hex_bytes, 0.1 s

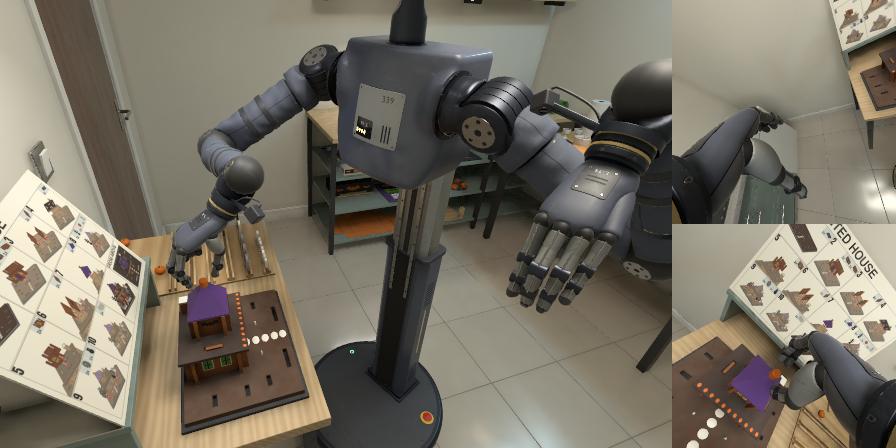R -253 493 574, -5 100 0, -86 -4 -51, 37, tips 15 20 124, 24 72 126, 7 72 125, -10 41 60, -21 39 53. L 259 284 357, 0 100 0, 74 0 68, 96, tips 15 12 123, 21 -106 124, 4 -106 125, -13 -107 122, -28 -104 102. Base. Camera 731, 2 54 84, 100 -3 0

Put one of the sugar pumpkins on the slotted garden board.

70F81A8307FE79B7318C7800800800800800800800800800800800800800800800800800800800800800000800800800800800800800800800800800800800800800800800800
